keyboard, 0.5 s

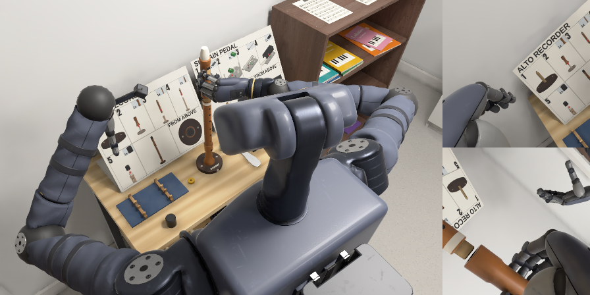R -44 674 879, -65 0 76, -76 5 -65, 24, tips 16 26 124, 21 65 126, 4 65 126, -12 64 121, -28 62 109. L -292 677 648, 0 100 0, 55 0 -83, 96, tips 15 12 123, 21 -106 124, 4 -106 125, -13 -107 122, -28 -104 102. Camera 1813, 0 74 67, 100 0 0

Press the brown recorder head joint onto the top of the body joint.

R> f10 e1 x15
